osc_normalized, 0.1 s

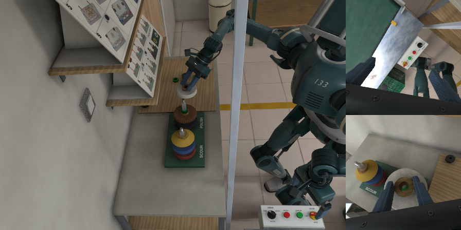R 526 -266 1046, 68 15 -72, 21 -98 0, 39. L 349 361 1012, 0 0 -100, 0 -100 0, 110. Base. Camera 781 654 1906, -13 -66 -74, -94 31 -12

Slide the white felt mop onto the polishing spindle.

[0.043, 0.037, -0.024, 0.000, 0.004, -0.003, 1.00, 0.000, 0.000, 0.000, 0.000, 0.000, 0.000, -1.00, 0.000, 0.000, 0.000]
